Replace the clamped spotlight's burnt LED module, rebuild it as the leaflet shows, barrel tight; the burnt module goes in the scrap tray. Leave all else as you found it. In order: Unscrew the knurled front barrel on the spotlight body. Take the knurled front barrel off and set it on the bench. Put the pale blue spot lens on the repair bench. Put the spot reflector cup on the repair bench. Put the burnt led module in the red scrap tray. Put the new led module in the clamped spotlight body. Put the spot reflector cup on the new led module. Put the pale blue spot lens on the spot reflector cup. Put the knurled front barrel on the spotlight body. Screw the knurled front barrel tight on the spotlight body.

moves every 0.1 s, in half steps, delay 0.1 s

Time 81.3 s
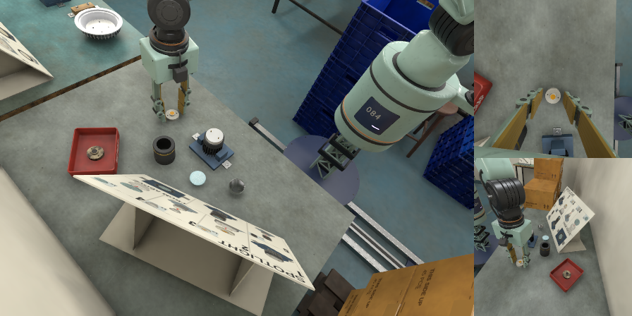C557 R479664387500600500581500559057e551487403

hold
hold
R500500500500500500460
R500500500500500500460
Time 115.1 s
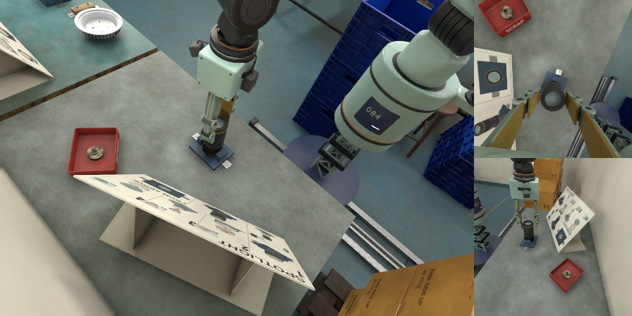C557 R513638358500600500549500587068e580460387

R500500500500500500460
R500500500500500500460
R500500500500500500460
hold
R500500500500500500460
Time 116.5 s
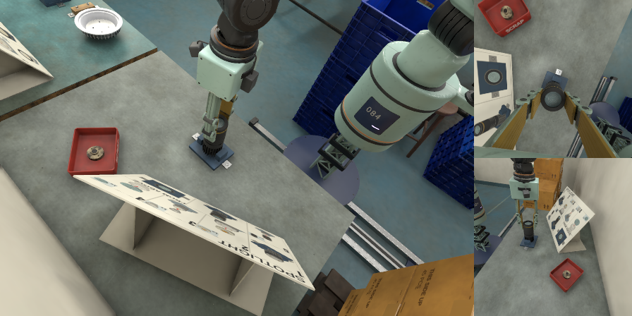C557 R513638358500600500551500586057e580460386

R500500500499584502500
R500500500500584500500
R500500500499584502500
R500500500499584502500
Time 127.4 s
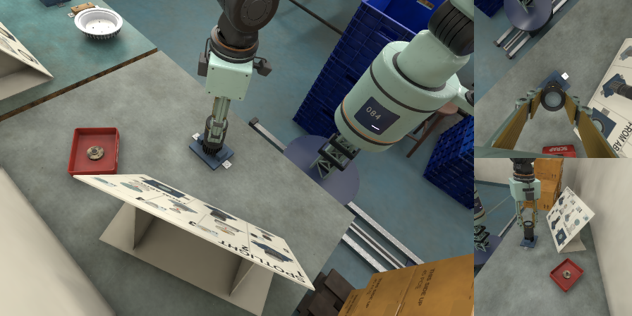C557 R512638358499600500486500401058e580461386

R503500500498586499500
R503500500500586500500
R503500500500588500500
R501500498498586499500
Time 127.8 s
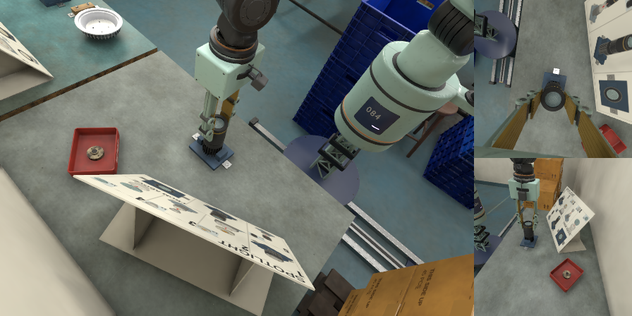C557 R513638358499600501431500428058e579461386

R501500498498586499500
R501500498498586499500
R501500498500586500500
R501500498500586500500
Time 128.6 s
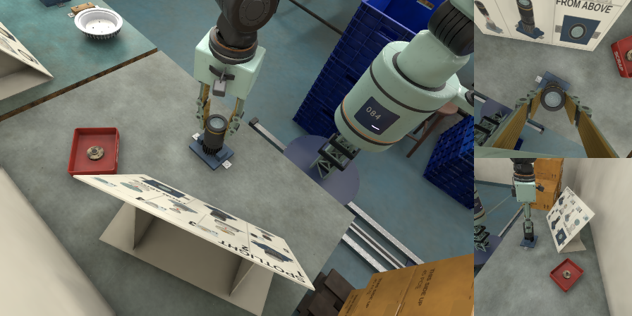C557 R513638358500600501407500536058e579461386

R501500498500534500500
hold
hold
hold
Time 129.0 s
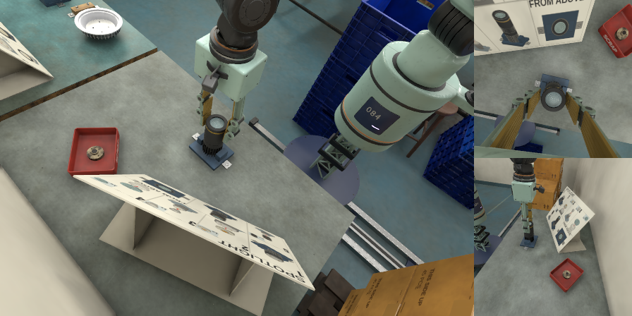C557 R513638358500600500420500561068e579461386

hold
R499500502500466500500
R498500499500430500500
R498500499500412500500
R500500500500412500500
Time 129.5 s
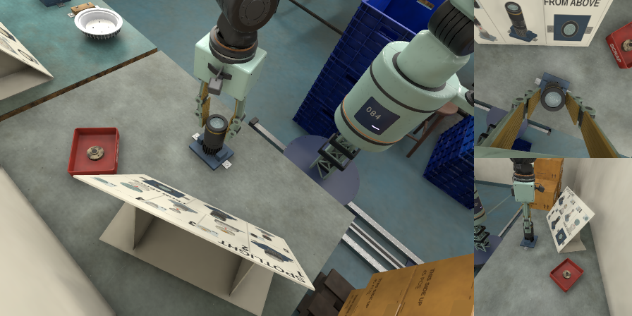C557 R513638358500600500412500548068e579461386

R502500501500414500500
R500500500500414500500
R500500500500414500500
R500500500500414500500
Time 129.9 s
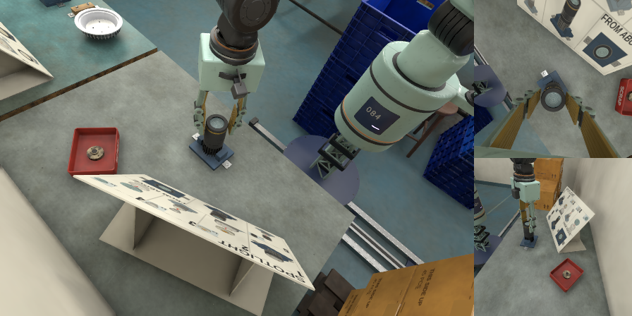C557 R513638358500600500402500479068e579461386

R500500500500414500500
R500500500500414500500
R500500500500414500500
R500500500500414500500
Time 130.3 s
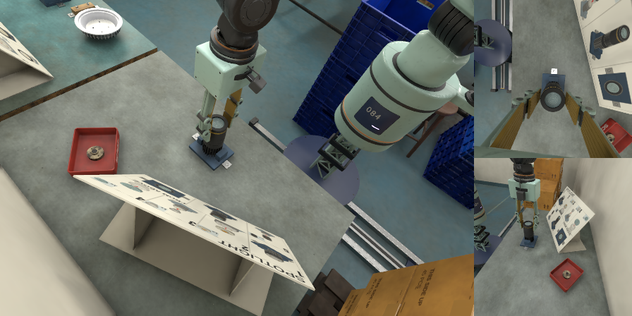C557 R513639358500600500433500426068e579461386

R500500500500414500500
R500500500500414500500
R500500500500414500500
R500500500500414500500
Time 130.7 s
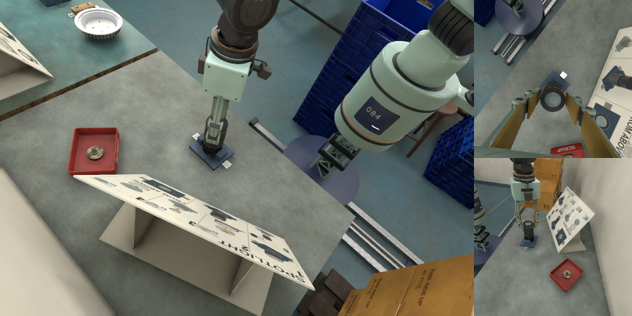C557 R513639358500600500481500402068e580461387

R500500500501414498500
R500500500501414498500
R500500500500414500500
R500500500500414500500
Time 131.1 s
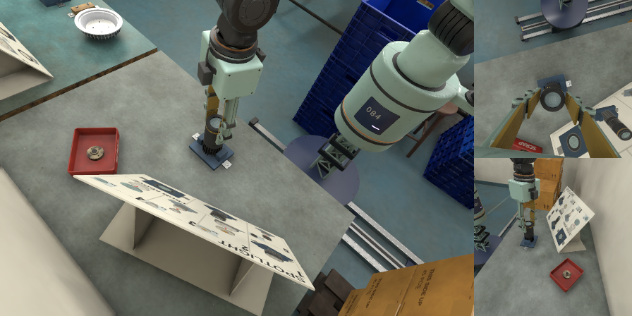C557 R513638358500600500549500413068e579461386

R500500500500414500500
R500500500500414500500
R499500502500414500500
R500500500500414500500
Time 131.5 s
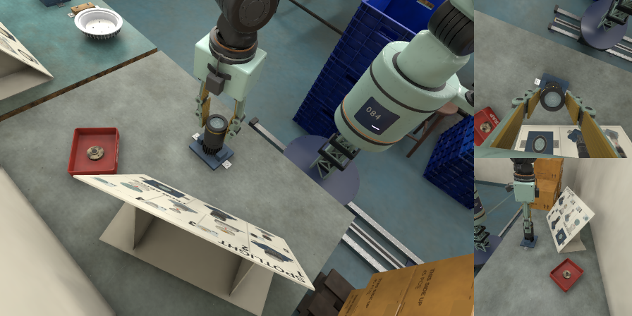C557 R513639358500600500591500458068e579461386

R500500500500414500500
R500500500500414500500
R500500500500414500500
R500500500500414500500
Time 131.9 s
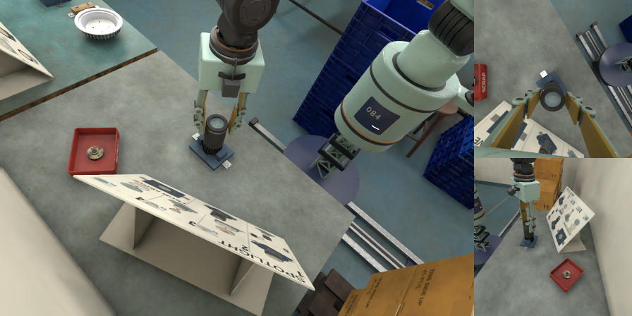C557 R513638358500600500598500519068e579461386

R500500500500414500500
R500500500500414500500
R500500500500414500500
R500500500500414500500
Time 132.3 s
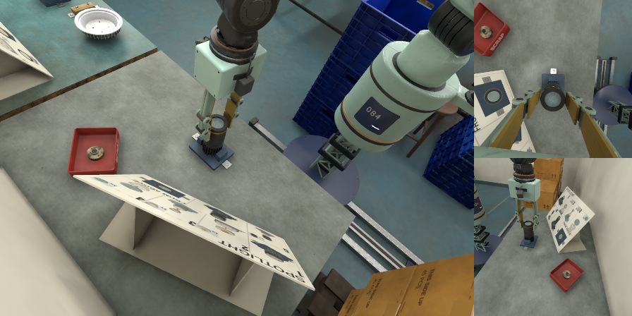C557 R513638358500600500575500567068e579461386

R500500500500434500500
R500500500500466500500
hold
hold
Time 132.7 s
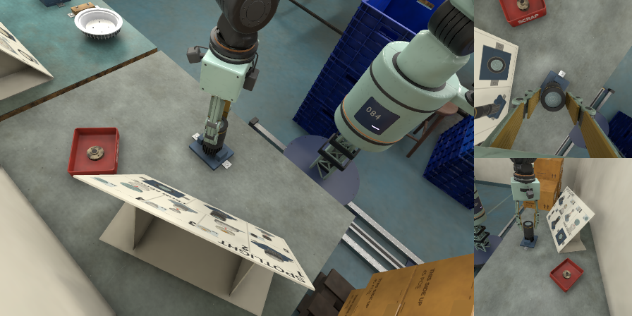C557 R513639358500600500530500596068e579461386

R500502500500502500460
R500500500500500500460
R500500500500500500460
R500500500500500500460
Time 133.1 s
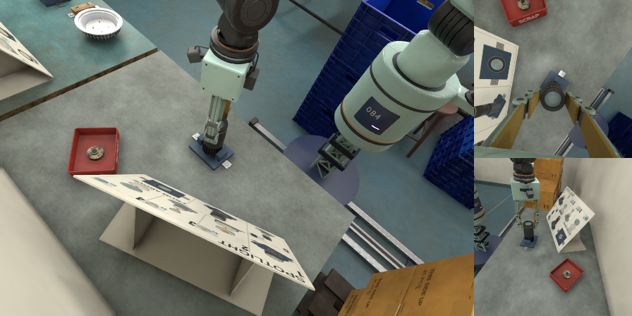C557 R513638358500600500529500596062e580461386

R500500500498500499490
R500500500500500500490
R500500500500500500490
hold
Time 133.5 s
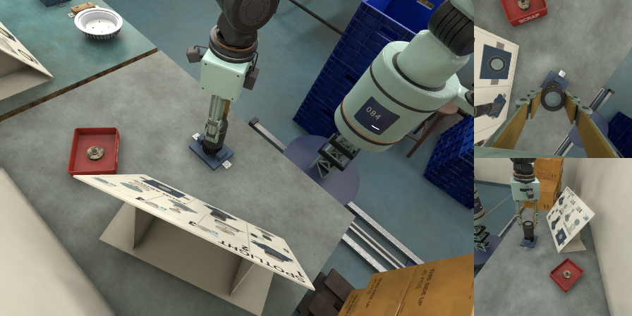C557 R513638358500600500529500596058e579461386

hold
hold
hold
R500500500500534500500
R500500500500570500500
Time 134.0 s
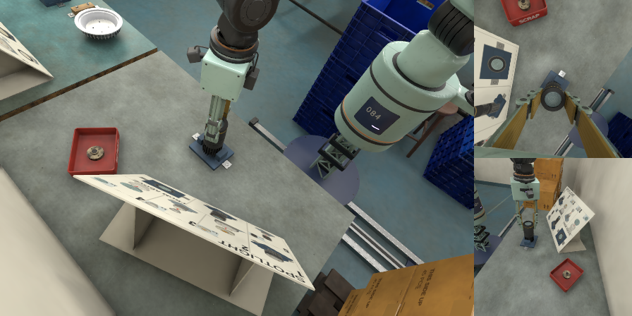C557 R513638358500600500531500595057e580461386

R500500500500586500500
R500500500500586500500
R500500500500586500500
R500500500500586500500
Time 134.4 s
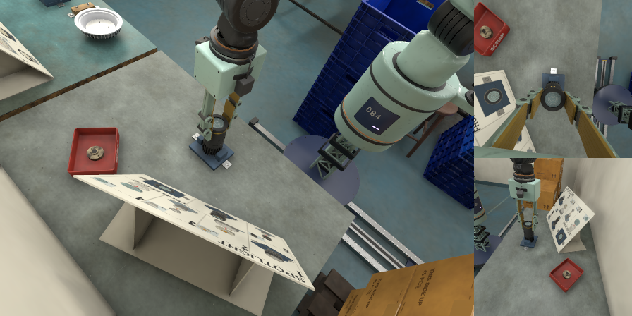C557 R513638358500600500580500560057e579461386

R500500500500586500500
R500500500500586500500
R500500500500586500500
R502500501500586500500
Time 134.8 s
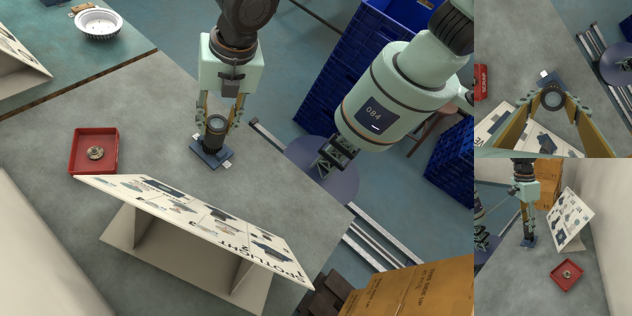C557 R513639358500600500599500511057e579461386

R502500501500586500500
R502500501500586500500
R502500501500584500500
R502500501500586500500
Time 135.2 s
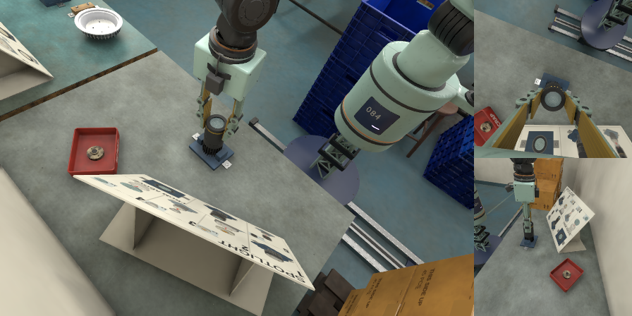C557 R513639358500600500583500445057e579461386

R502500501500586500500
R502500501500586500500
R502500501500586500500
R502500501500586500500
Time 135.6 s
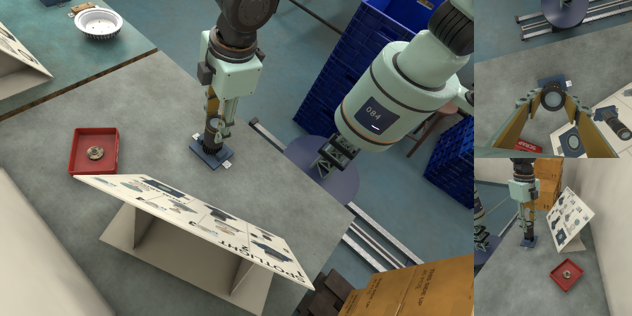C557 R513639358500600500535500406057e579461387

R503500500500586500500
R503500500500586500500
R503500500500586500500
R503500500501584498500
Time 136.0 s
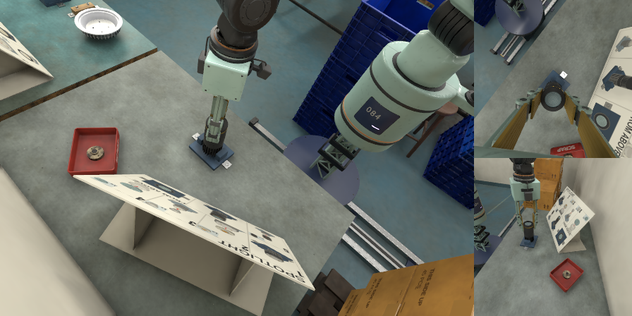C557 R513639358500600500474500403057e579461387

R501500498501586498500
R501500498498586499500
R501500498500586500500
R501500498500584500500
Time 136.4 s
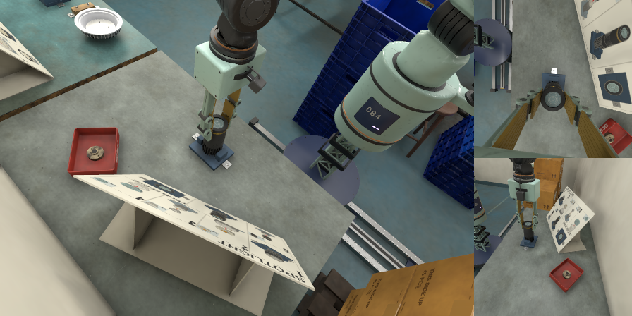C557 R513639358500600500428500431057e579461387

R501500498498586499500
R501500498498576499500
R501500498498558499500
R501500498500546500500
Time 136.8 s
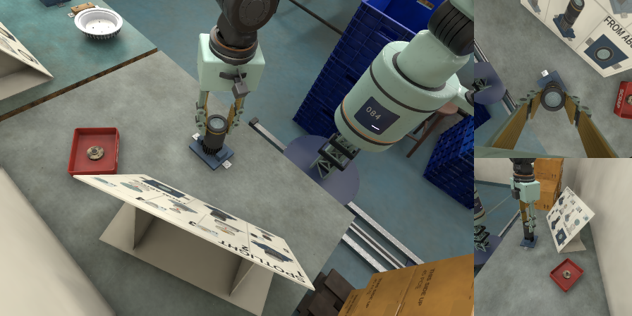C557 R513639358500600500401500487057e579461387

R500500500500542500500
R501500498500542500500
R501500498500542500500
R500500500500546500500
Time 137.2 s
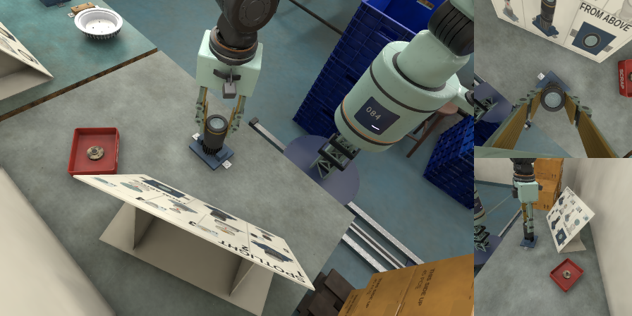C557 R513639358500600500401500515058e579461386

R502500501498546499500
R502500501500536500500
hold
R501500498500506500500
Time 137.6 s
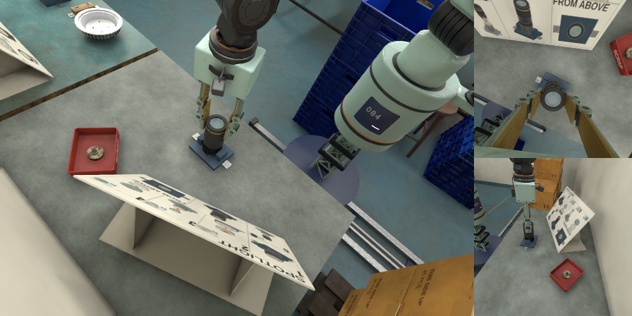C557 R513639358500600500409500541058e579461387

R500500500
hold
R500500500500500500518
hold
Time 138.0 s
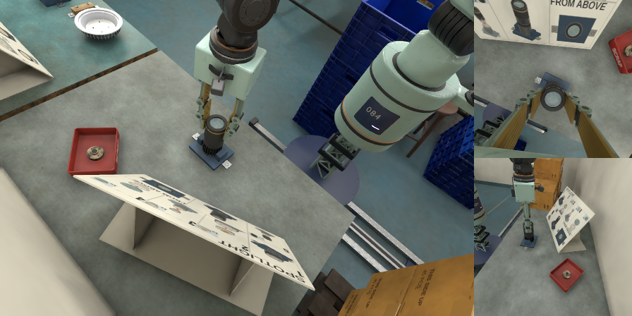C557 R513639358500600500409500541058e579461387

hold
hold
hold
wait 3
R500484500
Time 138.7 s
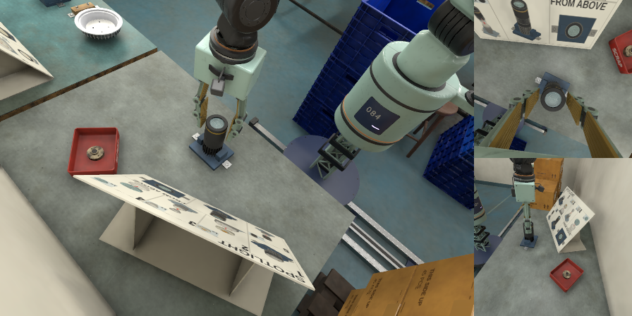C557 R513639358500600500409500541076e579461386

R500464500500500500534
R500434500
R500414500
R500402500
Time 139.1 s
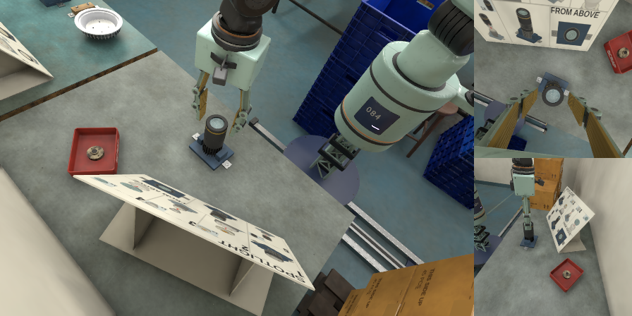C557 R513630358500600500409500541092e583457388

R500404500
R500428500
R500452500
R500478500
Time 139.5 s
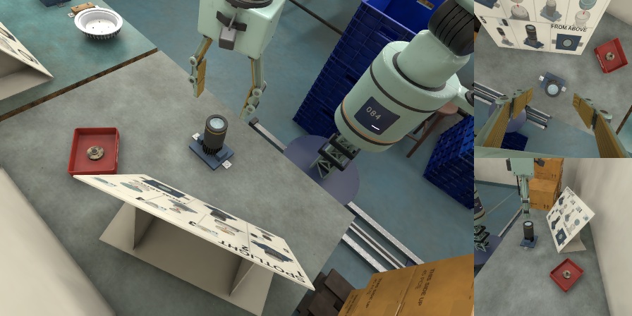C557 R513613358499600500409499541110e593448392

R500494500
R500500500
hold
hold
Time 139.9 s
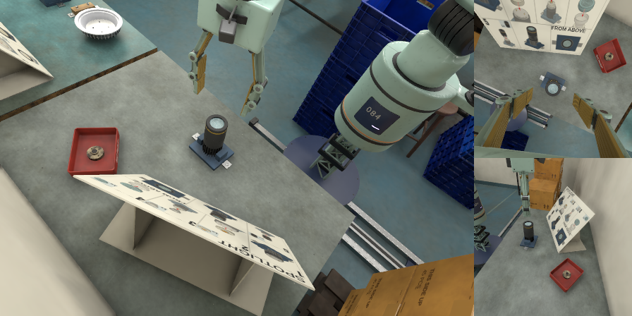C557 R513610358500600500409500541110e594447393

hold
hold
hold
hold
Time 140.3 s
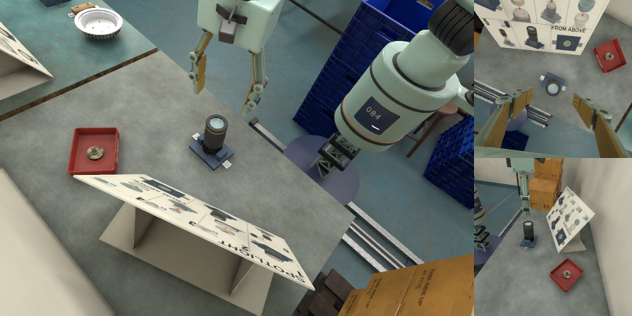C557 R513610358500600500409500541110e594447393

hold
hold
hold
hold
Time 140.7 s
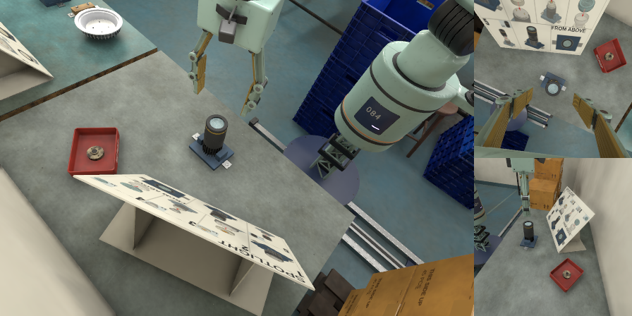C557 R513610358500600500409500541110e594447393

done
